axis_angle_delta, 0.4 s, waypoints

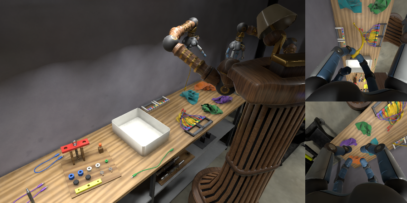R 570 -157 525, 0 1 -100, 81 58 0, 44, tips 0 -32 178, 31 0 179, 0 31 178, -32 0 179. L 667 240 546, 0 1 -100, -30 -95 -1, 163, tips 0 148 155, 15 0 178, 0 -34 132, -14 0 178. Base. Camera -880 1032 1170, 80 -26 -54, -27 -96 5

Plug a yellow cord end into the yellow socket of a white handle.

right position: 0.0 0.1 0.0; rotation: -0.96 -0.26 0.05 0.2; gripper: 4.3; thumb: 0.0 0.0 0.0; index: 0.0 0.0 0.0; middle: 0.0 0.0 0.0; ring: 0.0 0.0 0.0
left position: 0.0 0.1 0.0; rotation: -0.75 0.29 0.60 0.6; gripper: 16.3; thumb: 0.0 0.0 0.0; index: -0.7 0.0 -0.4; middle: 0.0 0.1 0.0; ring: 0.8 0.0 -0.5
base: 2.6 -4.7 0.2
